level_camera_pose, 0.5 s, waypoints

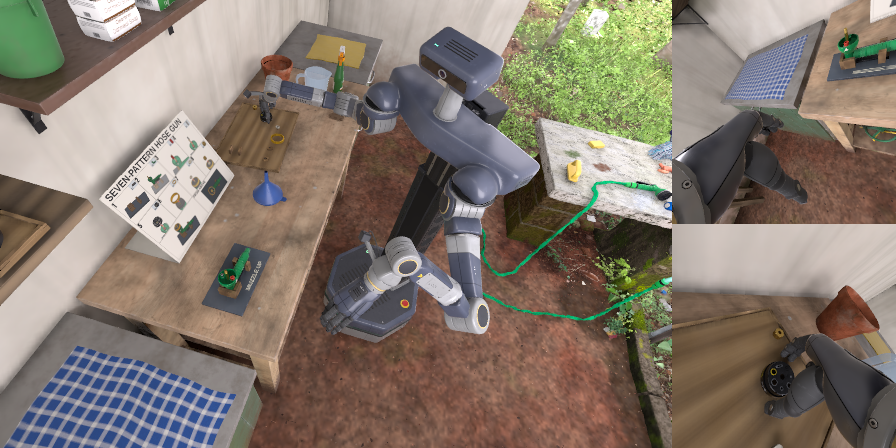R -221 951 1307, 0 100 0, -35 0 94, 74, tips 15 2 125, 24 91 125, 6 91 125, -10 40 66, -21 39 60. L 111 809 324, 0 100 0, 86 0 50, 96, tips 15 12 123, 21 -106 124, 4 -106 125, -13 -107 122, -28 -104 102. Base. Camera 982, 9 80 59, 99 -11 0
R445738577500600500465500594074t500500500i500500500m500500500r500500500l500500500 L528702331500600500586500550096t500500500i500500500m500500500r500500500l500500500 B500500500

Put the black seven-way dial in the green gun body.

R445738577500600500465500594060t500505500i500492500m500490500
